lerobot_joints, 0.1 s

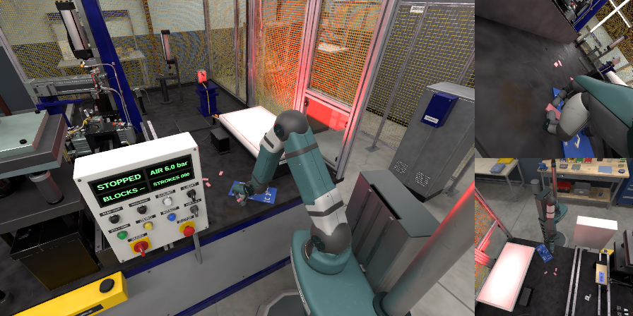R joints 61 32 132 -27 -8, 302 -410 19, -2 -13 -99, 58 -81 9, 4, tips 18 32 107, 18 59 108, 6 43 67. Torso joints 646. Base. Camera 357 414 871, -5 -81 -58, -100 7 -1
{"j1.pos": 60.7, "j2.pos": 32.0, "j3.pos": 132.2, "j4.pos": -26.7, "j5.pos": -7.5, "grip.pos": 4, "thumb_x.pos": 17.7, "thumb_y.pos": 32.1, "thumb_z.pos": 106.7, "index_x.pos": 18.2, "index_y.pos": 58.8, "index_z.pos": 108.2, "middle_x.pos": 6.4, "middle_y.pos": 43.5, "middle_z.pos": 67.2, "t1.pos": 646.1, "forward.pos": 0.0, "left.pos": 0.0, "turn_left.pos": 0.0}

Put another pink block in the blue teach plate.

{"j1.pos": 65.9, "j2.pos": 31.0, "j3.pos": 130.5, "j4.pos": -22.8, "j5.pos": -4.4, "grip.pos": 1, "thumb_x.pos": 17.7, "thumb_y.pos": 32.7, "thumb_z.pos": 105.3, "index_x.pos": 18.4, "index_y.pos": 55.6, "index_z.pos": 106.7, "middle_x.pos": 6.3, "middle_y.pos": 43.5, "middle_z.pos": 67.1, "t1.pos": 646.1, "forward.pos": 0.2, "left.pos": 0.0, "turn_left.pos": 0.0}
